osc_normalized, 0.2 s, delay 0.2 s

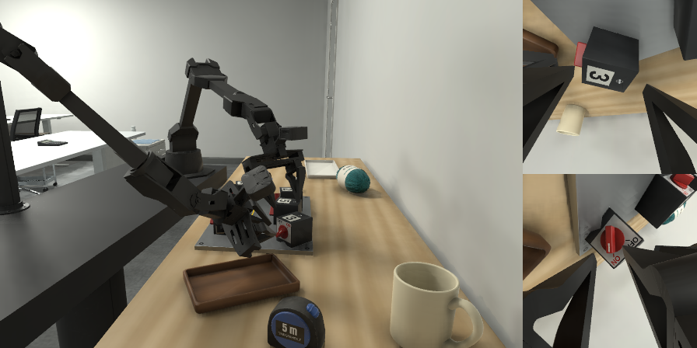R 478 -44 61, 53 72 -45, -49 69 53, 26. L 499 37 97, 37 -32 -87, 65 76 -1, 66. Camera 612 -714 341, -21 95 -24, 98 22 0

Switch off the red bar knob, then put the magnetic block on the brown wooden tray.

[0.002, 0.002, -0.001, 0.000, 0.000, 0.000, 0.21, 0.000, 0.000, -0.006, 0.004, 0.001, -0.001, -1.00]
